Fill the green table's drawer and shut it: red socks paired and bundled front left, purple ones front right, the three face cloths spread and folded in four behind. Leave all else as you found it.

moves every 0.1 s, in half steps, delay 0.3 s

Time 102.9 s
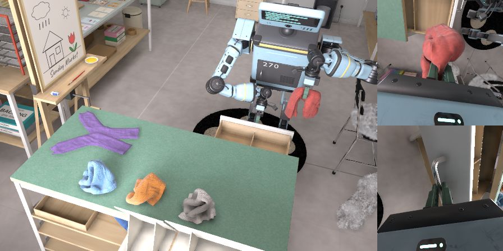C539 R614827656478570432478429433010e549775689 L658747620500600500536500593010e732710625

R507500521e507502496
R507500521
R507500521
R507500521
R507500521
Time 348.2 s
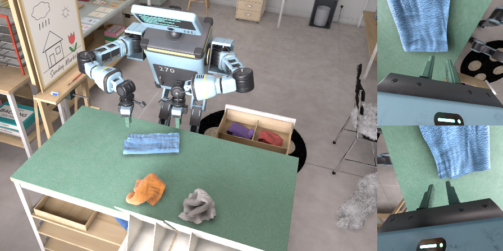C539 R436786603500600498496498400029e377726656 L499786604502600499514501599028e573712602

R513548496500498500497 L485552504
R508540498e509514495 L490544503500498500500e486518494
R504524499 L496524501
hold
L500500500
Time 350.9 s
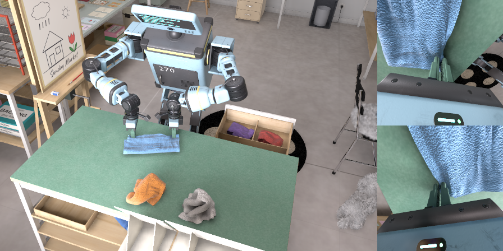C539 R440804601500600500497500400005e383735652 L494805604500600500500500600006e565723600

R498508494 L502506491500500500500
hold
hold
hold
R498502494 L501502496
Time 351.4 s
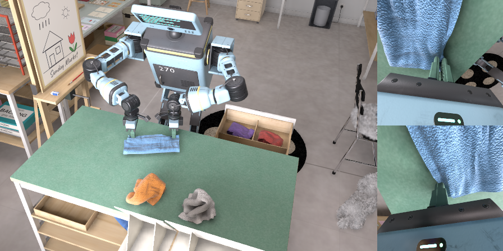C539 R440804599500600500497500400000e384735651 L494805603500600500500500600006e566723600

R500494492 L502494493
R500486487 L501486489
R500476485 L501478489
R500472485 L500474492
R500474485 L500474494
R501482489 L500482494
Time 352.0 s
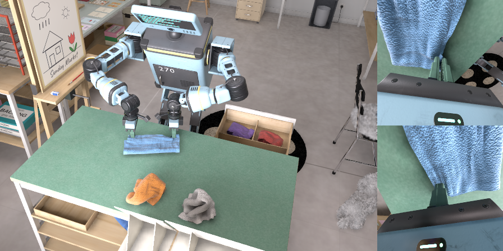C539 R440802597500600500497500400000e385734651 L494802601500600500500500600006e566723600

hold
hold
R504510505500496500512 L500500500
R507520510500492500523
R508524514500492500500
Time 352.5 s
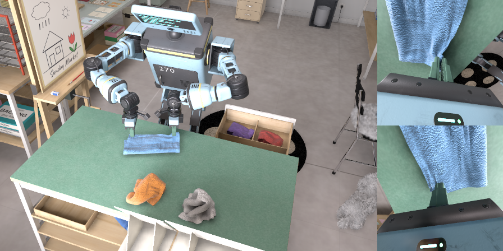C539 R440797595500600500497500400000e386732650 L494798600500600500500500600006e567720600

R508522512500492500500
R504514507
hold
hold
hold
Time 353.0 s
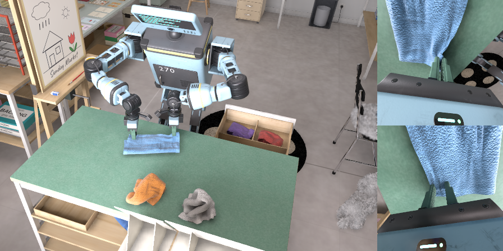C539 R442802597500600500504500400023e386734650 L494798600500600500500500600006e567720600

R500504500
R500508500
R500508500
R500508500
R501510502
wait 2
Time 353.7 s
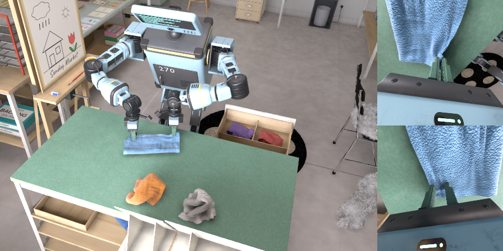C539 R442803597500600500504500400023e386735650 L494798600500600500500500600006e567720600

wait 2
R500508500502498499490
R501508498502498499490
R501508496502500499490
R501508496502500499495
R500508494502500499495
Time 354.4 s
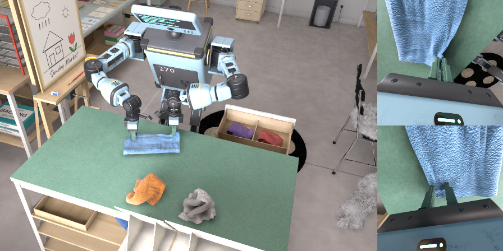C539 R442803597500600499504499400023e386735650 L494798600500600500500500600006e567720600

R500508494
R500508494
hold
hold
hold
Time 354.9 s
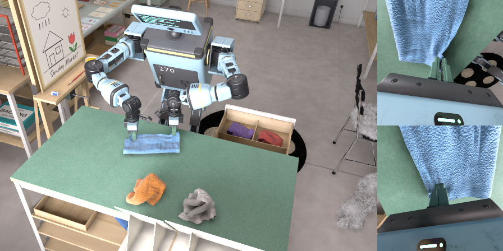C539 R443803596500600500504500400000e387735649 L494798600500600500500500600006e567720600

R498502501498500501506
R499494502496500501511
R500492506496500501500
R500490513494500500515
R499494519494500500500
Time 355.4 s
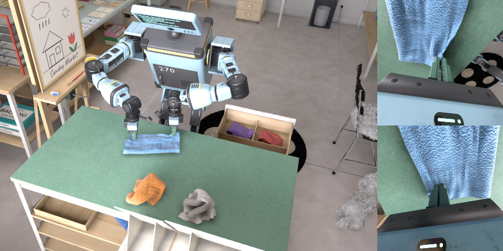C539 R443803595500600499504499400008e387735649 L494798600500600500500500600006e567720600

R498500523494500500508
R498504521
R499504517498500501500
R500502508498500501500
hold
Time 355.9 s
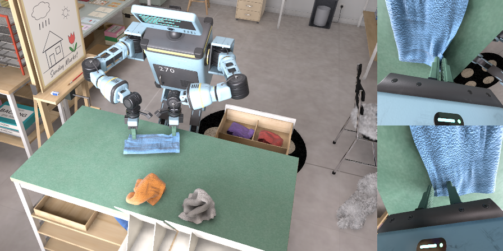C539 R442802600500600493504493400033e383734652 L494798600500600500500500600006e567720600

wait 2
R500502500
R500506500
R500508500
R500508500
R500508500
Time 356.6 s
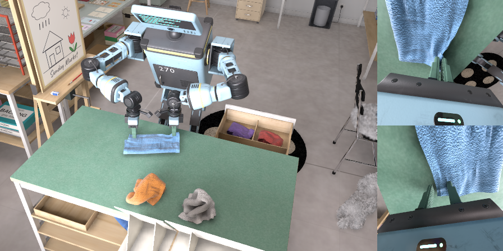C539 R442802601500600492504492400033e382735653 L494798600500600500500500600006e567720600

R500510500
R498510501
hold
R499508502
hold
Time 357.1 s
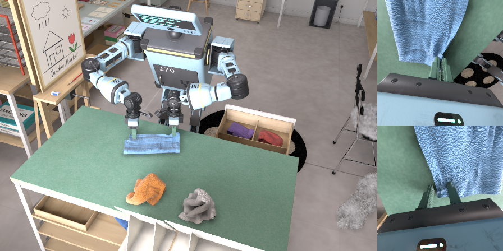C539 R442804601500600492504492400033e382736653 L494798600500600500500500600006e567720600

R500508500502500499493
R499508496
R498508494502500501489
R499508496
R499508496502500499490
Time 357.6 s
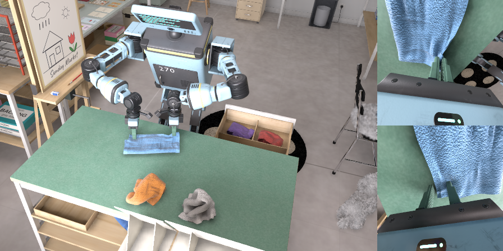C539 R442804601500600491504491400027e382736653 L494798600500600500500500600006e567720600

R500508494502500499490
R498508494502500501496
R498508494
R498508494
R500508492
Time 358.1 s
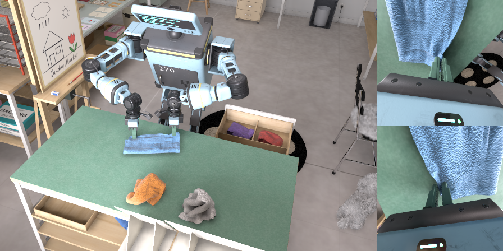C539 R442804599500600491504491400006e383736653 L494798600500600500500500600006e567720600

R500508492
hold
hold
hold
R493496498502500499500 L499494496500498500500
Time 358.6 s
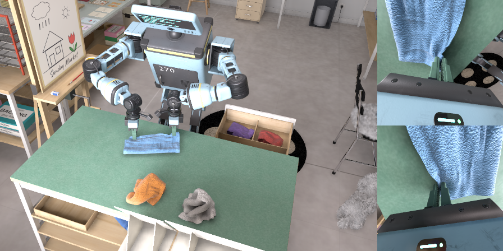C539 R443804598500600492504492400006e384736652 L494798600500600500500500600006e567720600

R486484494504498499500 L498488492
R480468487506498498500 L495480489500496500500
R477456484506498500500 L494476485500494500500
R480456481506496500500 L495476483500492500500
R482460474506496500500 L495476483500494500500
R487466468506498500500 L496478480500496500500
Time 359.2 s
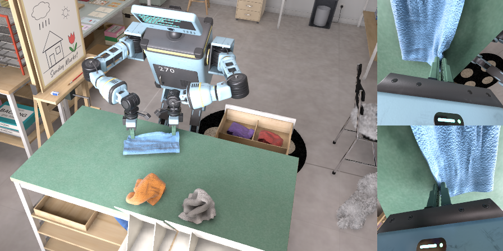C539 R440800596501600495505495400006e383734652 L494795598500600500498500600006e567719600

R491468461 L498480478500496500500
R496472451501500502500 L500480473
R500474444 L504480470
R503478447 L505484474
R505486459 L505490480
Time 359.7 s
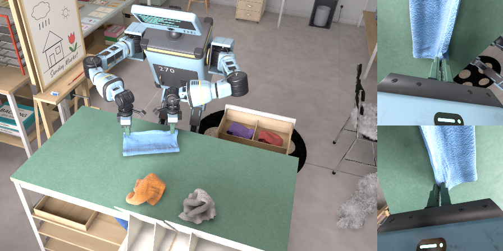C539 R436790590501600500508500400006e387729649 L492789594499600500493500600006e566716601

R502504485 L503502495
R499520511 L501518512e496502499
R496536528 L501534525e498510499
R494546537 L500544529e493514498
R496552535 L500550529e495522497
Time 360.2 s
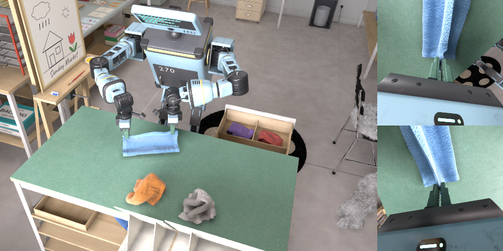C539 R437785578500600501508501400006e396727644 L492785587499600500492500600006e566716601

R496548528 L499548525e495522497
R497538520 L500540521
R498528515 L500528515
R498516509 L500516508
hold
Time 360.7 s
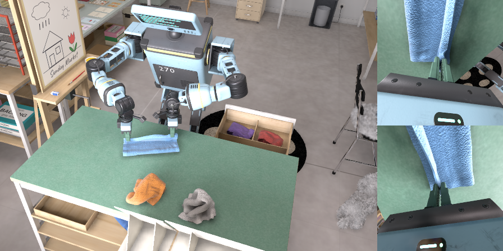C539 R436795585500600500508500400006e390733647 L492795594499600500492500600006e565720600

L502504501
hold
R498504501500500500506 L502502501502500499506
R498508501 L502504501
R499510502501500502516 L500508500499500498514
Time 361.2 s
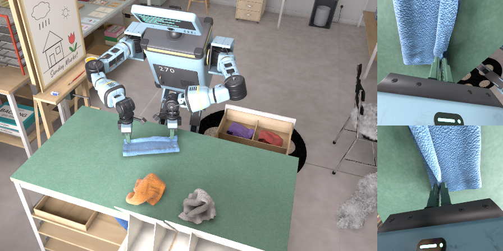C539 R436800587500600500508500400006e389734648 L492800596499600500492500600006e565722600

L499504498499500498500
R500496500500500500506 L500494500500500500505
R502476499 L500474500
R502456499 L500458500500500500503
R500452500 L500452500
